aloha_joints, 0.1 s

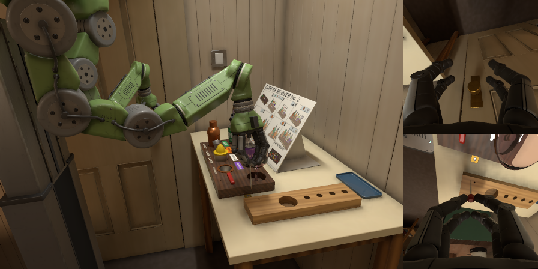R joints -18 -2 55 59 42 -146 54, 528 -125 164, 8 -25 -96, 96 27 1, 10, tips 18 -12 147, 18 14 146, -18 7 144, -18 -9 144. L joints 55 -40 38 124 122 137 58, 212 424 151, 5 25 -97, -97 22 0, 65, tips 18 40 147, 18 -41 147, -18 -40 147, -18 40 147. Torso joints 828. Base. Camera 303 -791 529, 11 93 -36, 99 -15 -7
[0.954, -0.703, 0.664, 2.157, 2.133, 2.391, 1.016, 0.52, 0.018, 0.040, 0.147, 0.018, -0.041, 0.147, -0.018, -0.040, 0.147, -0.018, 0.040, 0.147, -0.308, -0.027, 0.955, 1.035, 0.732, -2.545, 0.950, 0.08, 0.018, -0.012, 0.147, 0.018, 0.014, 0.146, -0.018, 0.007, 0.144, -0.018, -0.009, 0.144, 0.828, 0.000, 0.000, 0.000]

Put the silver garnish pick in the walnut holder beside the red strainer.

[0.954, -0.703, 0.664, 2.157, 2.133, 2.391, 1.016, 0.51, 0.018, 0.040, 0.147, 0.018, -0.041, 0.147, -0.018, -0.040, 0.147, -0.018, 0.040, 0.147, -0.437, -0.154, 1.058, 1.102, 0.788, -2.605, 0.922, 0.00, 0.018, -0.008, 0.145, 0.018, 0.008, 0.144, -0.018, 0.007, 0.144, -0.018, -0.008, 0.144, 0.828, 0.000, 0.000, 0.000]
